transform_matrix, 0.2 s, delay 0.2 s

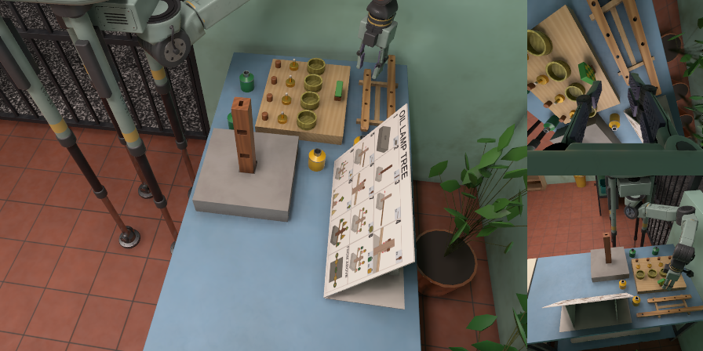R 793 82 199, -1 0 -100, 89 -45 -1, 44. Base. Camera 681 -918 1033, -12 57 -82, 99 16 -4
matrix: 0.453 0.891 -0.011 0.793 0.891 -0.453 -0.001 0.082 -0.006 -0.010 -1.000 0.199; gripper: 0.044
base: 0.000 0.000 0.000

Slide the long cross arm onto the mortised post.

matrix: 0.230 0.973 -0.007 0.847 0.973 -0.230 0.004 0.157 0.002 -0.007 -1.000 0.155
